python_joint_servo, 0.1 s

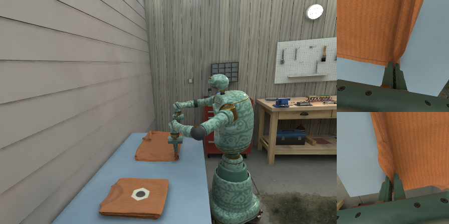R joints 80 47 -72 106 120 -121 6, 484 -229 116, -2 0 -100, 100 2 -2, 6. L joints 87 49 -89 108 111 -102 1, 473 231 72, 0 1 -100, -100 0 0, 3. Torso joints 285. Base. Camera 317 1478 723, 15 -96 -25, -99 -13 -7
right.servo_j([1.397, 0.820, -1.251, 1.845, 2.101, -2.104, 0.109])
right.gripper.move(0.006)
left.servo_j([1.511, 0.860, -1.549, 1.878, 1.934, -1.784, 0.014])
left.gripper.move(0.003)
torso.move(0.285)
base.move(0.000, 0.000, 0.000)

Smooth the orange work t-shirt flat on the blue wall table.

right.servo_j([1.378, 0.771, -1.235, 1.734, 2.053, -2.090, 0.032])
left.servo_j([1.502, 0.836, -1.543, 1.825, 1.925, -1.778, -0.019])
left.gripper.move(0.000)
